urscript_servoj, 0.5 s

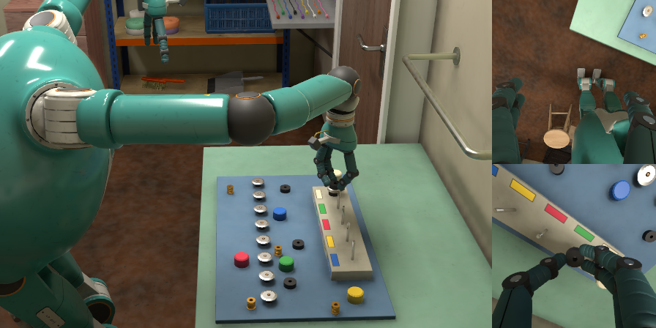R joints 103 56 -80 69 -83 85 105, 612 -241 116, -1 0 -100, -34 94 0, 16, tips 0 -18 145, 12 15 146, -12 16 147. L joints 125 86 -67 130 -55 98 -14, 323 207 313, 0 0 -100, 0 -100 0, 126, tips 0 75 145, 12 -74 147, -12 -74 147. Torso joints 429. Base. Camera -6 -1393 880, 29 82 -49, 94 -33 0
servoj([1.7999, 0.9815, -1.3984, 1.2104, -1.4551, 1.4794, 1.8359]) # right
rq_move(222) # right
set_thumb([0.000, -0.018, 0.145]) # right
set_index([0.012, 0.015, 0.146]) # right
set_middle([-0.012, 0.016, 0.147]) # right
servoj([2.1792, 1.5027, -1.1610, 2.2742, -0.9587, 1.7148, -0.2389]) # left
rq_move(0) # left
set_thumb([0.000, 0.075, 0.145]) # left
set_index([0.012, -0.074, 0.147]) # left
set_middle([-0.012, -0.074, 0.147]) # left
set_torso([0.429])
set_base([0.000, 0.000, 0.0000])

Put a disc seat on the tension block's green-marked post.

servoj([1.7958, 0.9371, -1.3992, 1.1355, -1.4632, 1.4727, 1.7531]) # right
rq_move(253) # right
set_thumb([0.000, -0.012, 0.143]) # right
set_index([0.012, 0.010, 0.145]) # right
set_middle([-0.012, 0.011, 0.145]) # right
servoj([2.1786, 1.5037, -1.1608, 2.2740, -0.9585, 1.7143, -0.2402]) # left
